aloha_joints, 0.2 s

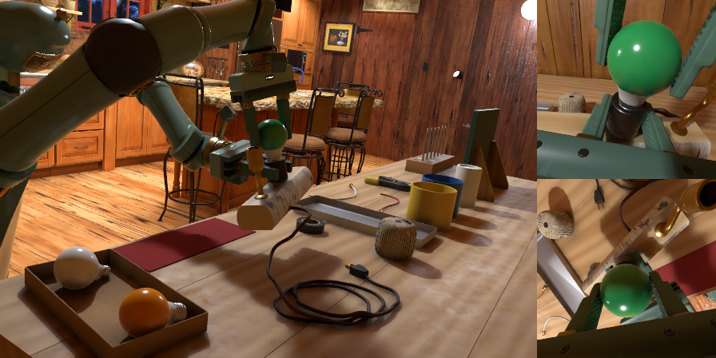R joints -22 144 67 80 152 -115 -26, 619 -253 214, 26 -5 -97, -94 -24 -24, 59. L joints 141 -12 -123 80 157 38 129, 637 -263 156, 59 -81 -1, -80 -58 -16, 38. Torso joints 119. Camera 267 -1060 345, 39 89 -23, 92 -38 11
[2.455, -0.215, -2.144, 1.397, 2.743, 0.668, 2.252, 0.35, -0.376, 2.514, 1.168, 1.398, 2.646, -2.010, -0.460, 0.53, 0.119]

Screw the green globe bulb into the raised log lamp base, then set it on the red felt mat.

[2.457, -0.217, -2.145, 1.395, 2.744, 0.670, 2.250, 0.00, -0.369, 2.519, 1.149, 1.395, 2.655, -1.998, 0.060, 0.51, 0.119]
